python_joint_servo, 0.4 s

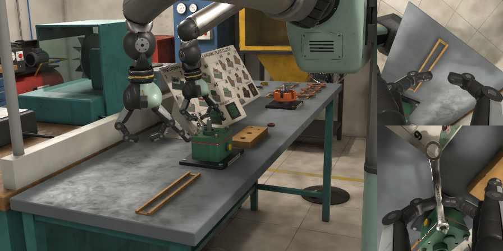R joints 96 26 -118 92 -70 8 -64, 522 -170 95, -9 -6 -99, -77 -63 11, 7, tips 0 -15 129, 23 87 142, 0 10 131, -23 79 145. L joints 121 70 -130 123 -76 2 -12, 414 377 179, 1 0 -100, 87 49 1, 24, tips 0 22 129, 23 -102 129, 0 -20 130, -23 -101 131. Torso joints 836. Base. Camera -187 1353 511, 43 -87 -25, -90 -43 -4
right.servo_j([1.684, 0.448, -2.062, 1.606, -1.221, 0.142, -1.117])
right.gripper.move(0.007)
right.move_thumb(0.000, -0.015, 0.129)
right.move_index(0.023, 0.087, 0.142)
right.move_middle(0.000, 0.010, 0.131)
right.move_ring(-0.023, 0.079, 0.145)
left.servo_j([2.120, 1.230, -2.266, 2.140, -1.328, 0.043, -0.205])
left.gripper.move(0.024)
left.move_thumb(0.000, 0.022, 0.129)
left.move_index(0.023, -0.102, 0.129)
left.move_middle(0.000, -0.020, 0.130)
left.move_ring(-0.023, -0.101, 0.131)
torso.move(0.836)
base.move(0.000, 0.000, 0.000)

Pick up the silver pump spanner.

right.servo_j([1.682, 0.473, -2.052, 1.626, -1.223, 0.137, -1.073])
right.gripper.move(0.000)
right.move_thumb(0.000, -0.009, 0.125)
right.move_index(0.023, 0.089, 0.140)
right.move_middle(0.000, -0.001, 0.124)
right.move_ring(-0.023, 0.080, 0.144)
left.move_index(0.023, -0.102, 0.130)
left.move_ring(-0.023, -0.104, 0.128)
